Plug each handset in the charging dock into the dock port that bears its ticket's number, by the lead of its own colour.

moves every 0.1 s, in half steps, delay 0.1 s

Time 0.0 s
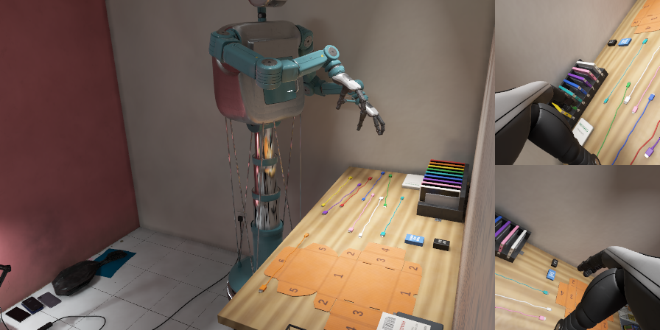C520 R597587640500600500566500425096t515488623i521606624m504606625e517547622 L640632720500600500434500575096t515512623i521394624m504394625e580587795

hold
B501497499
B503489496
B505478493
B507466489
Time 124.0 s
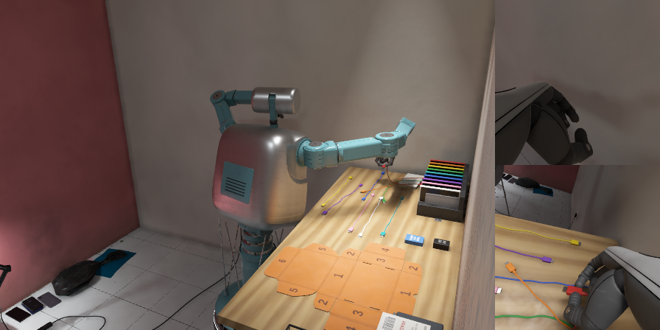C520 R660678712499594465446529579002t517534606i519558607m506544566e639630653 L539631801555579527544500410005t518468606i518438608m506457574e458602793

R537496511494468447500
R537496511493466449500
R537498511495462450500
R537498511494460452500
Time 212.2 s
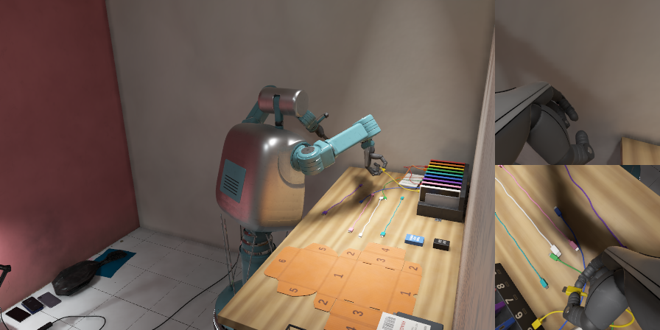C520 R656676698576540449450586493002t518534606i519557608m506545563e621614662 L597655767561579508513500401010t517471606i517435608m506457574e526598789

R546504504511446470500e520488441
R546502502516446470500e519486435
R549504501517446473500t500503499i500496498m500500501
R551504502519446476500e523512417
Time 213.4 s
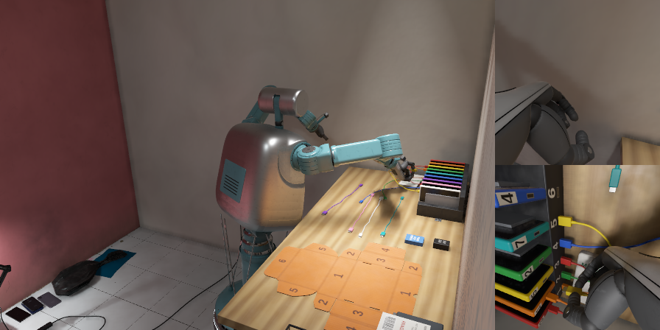C520 R693679702592500539500600500002t518534606i518557608m506545564e632624625 L597655767561579509513500401010t517471606i517435608m506457574e526598789

R523506492t501503499i501496498
R511504497i501497498m500500501
Rm500500502
R500500500t500503499
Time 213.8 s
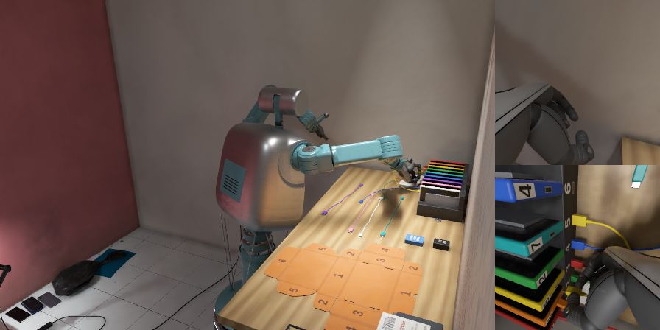C520 R699681701592500539500600500002t518534606i519557608m506545563e632625625 L597655767561579509513500401010t517471606i517435608m506457574e526598789

Rm500499502
hold
hold
R507500499503508506500
R514502499505512512500
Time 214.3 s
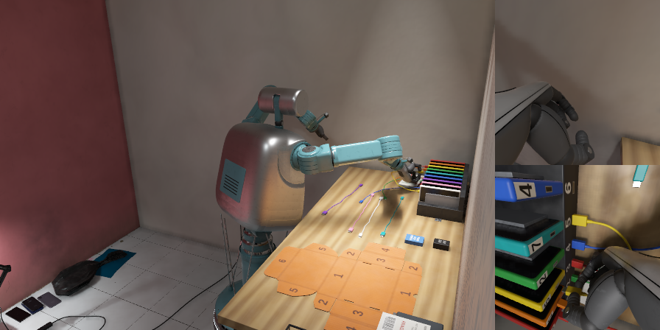C520 R699681701592500539500600500002t518534606i519557608m506544565e632625625 L597655767561579509513500401010t517471606i517435608m506457574e526598789

R512502499502510508500
R508500498
hold
R504500497
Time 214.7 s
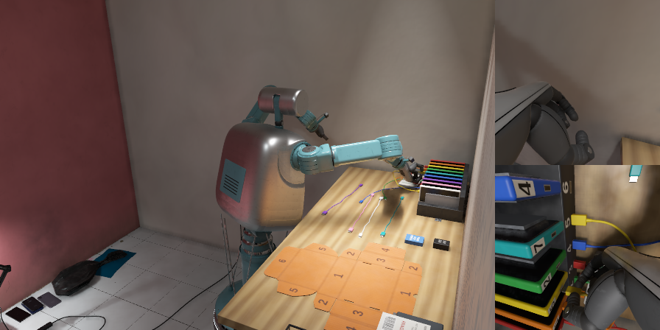C520 R701681700594504533495600502002t518534606i519557608m506544566e632625627 L597655767561579509513500401010t517471606i517435608m506457574e526598789

R506500497
R506500497
hold
Ri500496498
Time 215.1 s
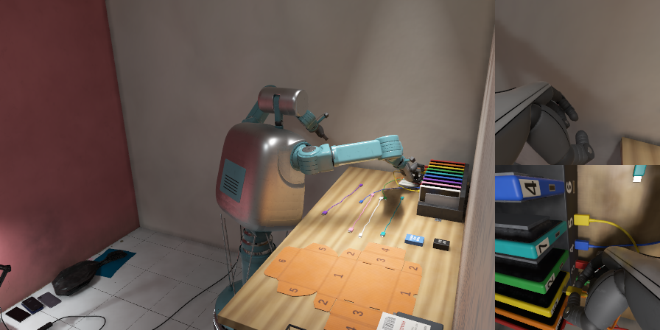C520 R702681700594504533495600502002t518534606i519557608m506544566e632625627 L597655767561579509513500401010t517471606i517435608m506457574e526598789

Rt501504499m500501499
Rt501505498i501495497m500501498
Rt501508497i501492496m500501499
R501502498501500503500t502516492i503485491m500500501
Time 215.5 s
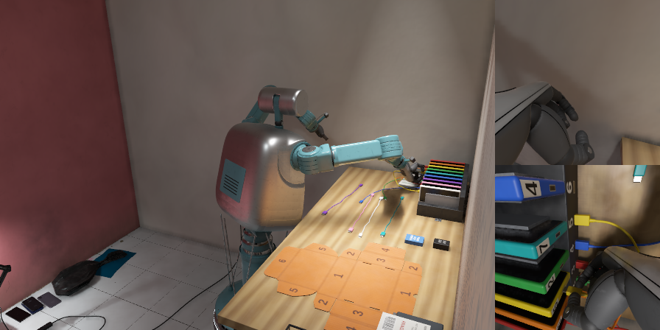C520 R702681700594504533495600502002t518534606i518557608m506545565e632625627 L597655767561579509513500401010t517471606i517435608m506457574e526598789

Rt503524484i505478483m500500501
Rt504526482i506476481m500500499
R504502497t504527481
R505502496503500506500
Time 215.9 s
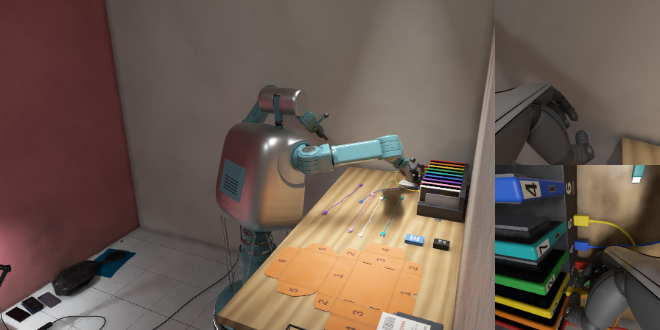C520 R702681699594505533494600502002t518534606i519557608m506545565e632625627 L597655767561579509513500401010t517471606i517435608m506457574e526598789

R506502494506500510500m500500499
R506502494501500503500i506475480
R506506494496500491500
R507506495496500491500
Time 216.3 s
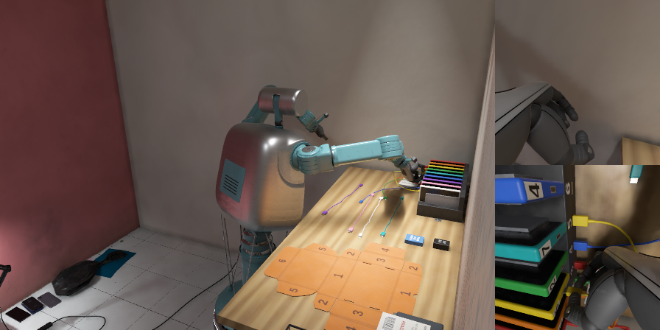C520 R702681699594508534491599504001t517534607i518557608m506545563e632625626 L597655767561579509513500401010t517471606i517435608m506457574e526598789

R507504495498502499500
R506500494506502514500e499488497
R506498494515500526500e498482487
R507498495514500521500e498488490
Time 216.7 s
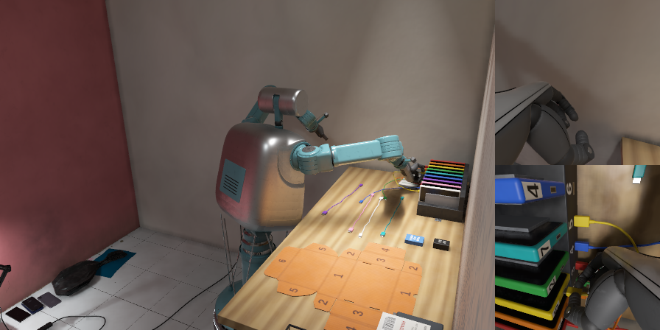C520 R702681699594510533488599505001t517534607i518557609m506545563e632623625 L597655768561579508513500401010t517471606i517435608m506457574e526598789

R507502495503500506500e500502496
R507506495492500489500e502506505
R507508495488502480500
R507506495492502489500
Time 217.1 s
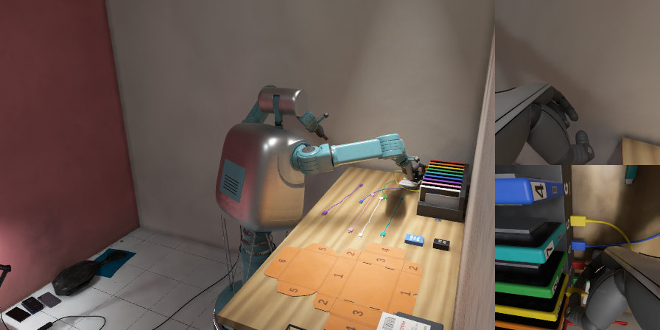C520 R702681699593512534485599507001t517534607i518557609m506545563e632623625 L597655767561579509513500401010t517471606i517435608m506457574e526598789

R507502495501500503500
hold
hold
hold
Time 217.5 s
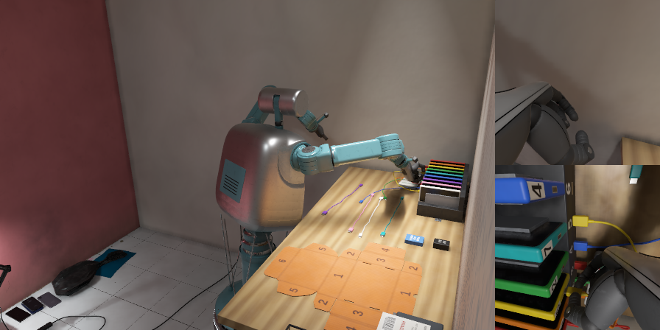C520 R702681699594509534488599505001t517534607i518557609m506545563e632624626 L597655767561579509513500401010t517471606i517435608m506457574e526598789

R504502497497502494500
R500502500493502487500t504521486i505480485
R501502503495500488500t501508496i501492496
Rt499500500i500501500
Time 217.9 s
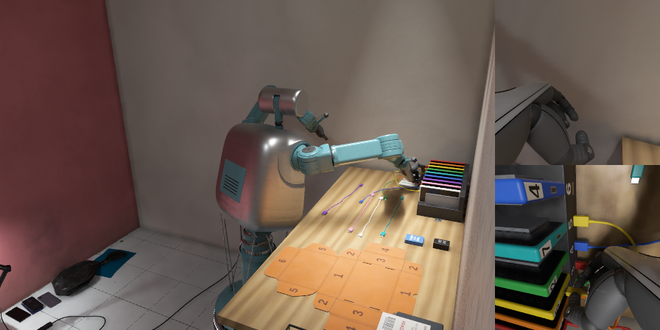C520 R702681699594505533494600503001t518534607i518557609m506545563e632624627 L597655767561579509513500401010t517471606i517435608m506457574e526598789

R500500500t499499500
Rt500497500i500502500
Rt500497500i500502500
Rt500496501i500503500
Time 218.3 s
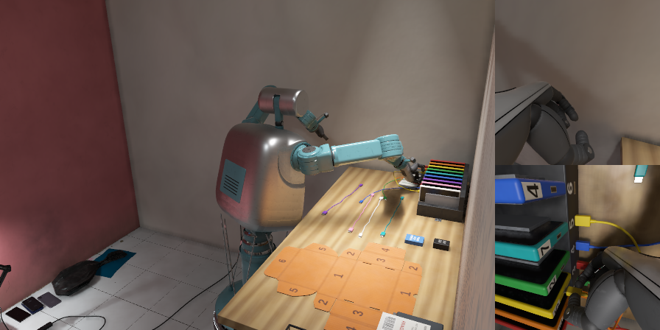C520 R702681699594504533495600502004t517533607i518559609m506545563e632625627 L597655767561579509513500401010t517471606i517435608m506457574e526598789

Rt500498500
R499500502498498499500t500500499i499503499m500499504
R494498506497492494500t500502499m500498507
R488496510497488489500i500501499m500499509
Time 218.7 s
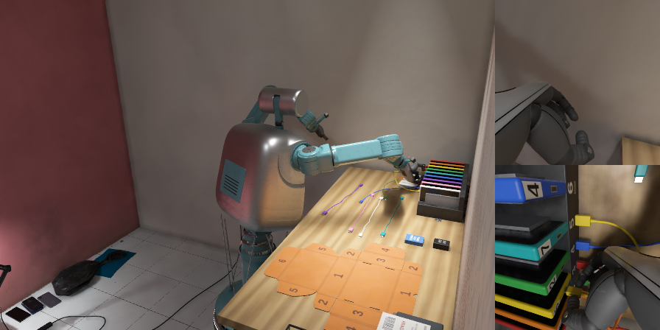C520 R702681699594504533495600502008t517530607i518562609m506545564e632625627 L597655767561579509513500401010t517471606i517435608m506457574e526598789

R485496508
R487498507499496497500i500499500m500501504
R493498505m500500502
Rm500500502
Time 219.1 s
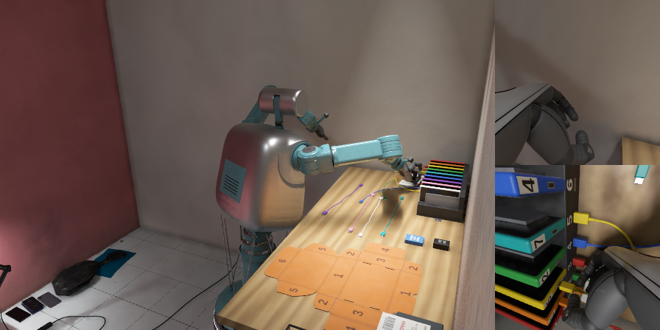C520 R699680701592500539500600500006t517532606i518563608m506544573e632625626 L597655767561579509513500401010t517471606i517435608m506457574e526598789

hold
Rt500502500i500497500
Rt501504500i501495500
Ri501495500
Rt500503500i500495500
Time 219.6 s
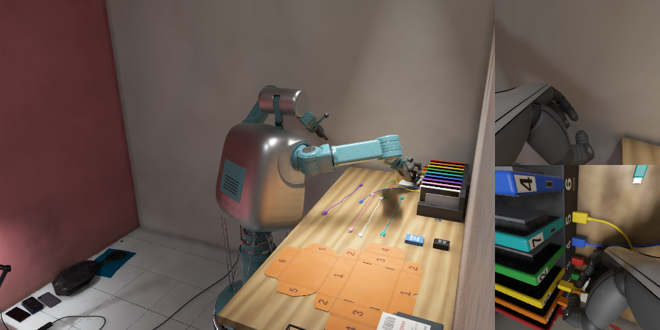C520 R699680702592500539500600500003t517533606i518560608m506543574e632625626 L597655767561579509513500401010t517471606i517435608m506457574e526598789

Rt500502500i500495500
Rt500502500i501495500
Rt500502500i501495499
Rt500503500i501495499
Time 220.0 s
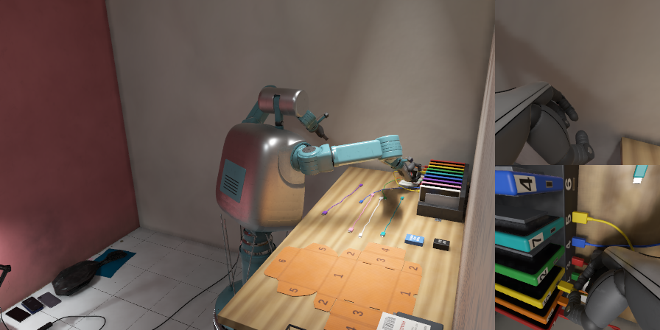C520 R699680702592500539500600500000t518537607i519555608m506543574e632625626 L597655767561579509513500401010t517471606i517435608m506457574e526598789

Ri501495499
R504500497503500504500t500504500
R505500496505500507500t500505499i500496498
R508500493507502513500t500501499i500499499
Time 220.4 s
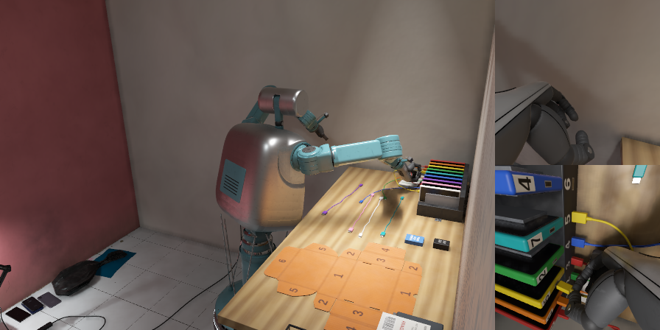C520 R699680702592501539499600501000t518538607i520551609m506543574e632625626 L597655767561579509513500401010t517471606i517435608m506457574e526598789

R511500492507500513500t502511493i502490493m500500499
R514500491505500512500t503520486i504482486m500500497
R515500490504502509500t505526480i506476479
R516500488m500500497
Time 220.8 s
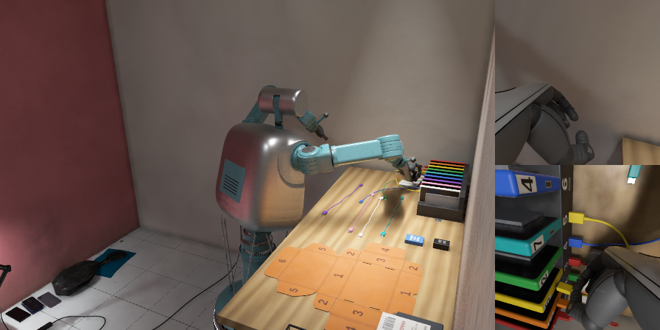C520 R699681701592507540490599505000t517540606i519551607m506543573e632624624 L597655768561579509513500401010t517471606i517435608m506457574e526598789

R517500489m500500497
R516500488500500500500m500500497
Rm500500497
Rm500500497
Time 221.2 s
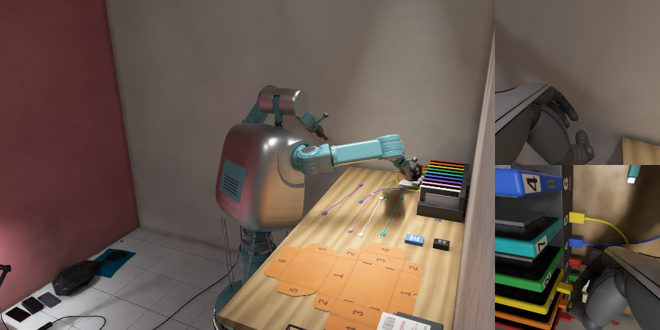C520 R700681701591508540488599507000t518541605i520550606m507544569e632624624 L597655768561579508513500401010t517471606i517435608m506457574e526598789

R515500490m500500497
Rm500500497
R509502491497502494500m500500497
R506502494495502488500
R506502497496502491500m500501498
